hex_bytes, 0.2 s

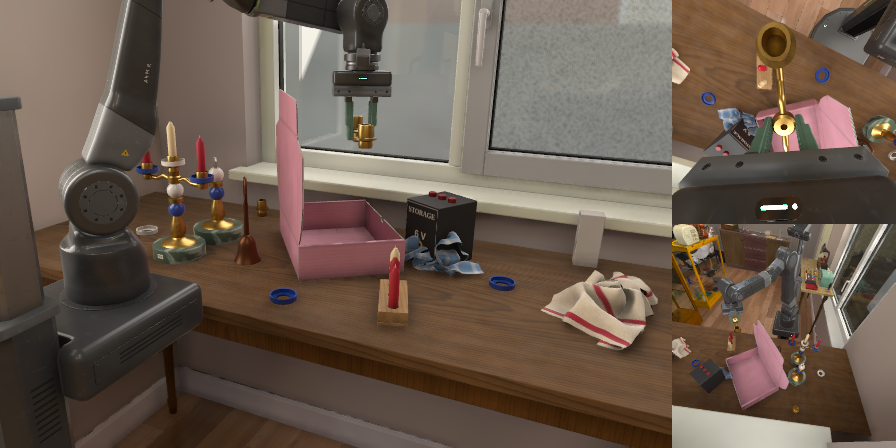R 51 174 1111, 0 100 -4, -100 0 -6, 31. Base. Camera 1373, 0 31 95, 100 -2 0

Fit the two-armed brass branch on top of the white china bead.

6F493564380B82377FFF3800800800
